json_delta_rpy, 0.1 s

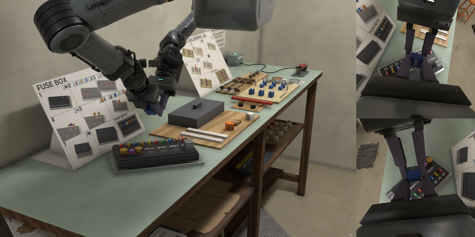R 260 -11 170, 0 71 -71, 100 0 0, 31. L 259 10 187, 2 -71 -70, -100 -1 -1, 27. Base. Camera -314 1338 649, 32 -89 -33, -94 -34 1

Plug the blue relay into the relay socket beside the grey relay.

{"right": {"grip": 0.45}, "left": {"grip": 0.00}}
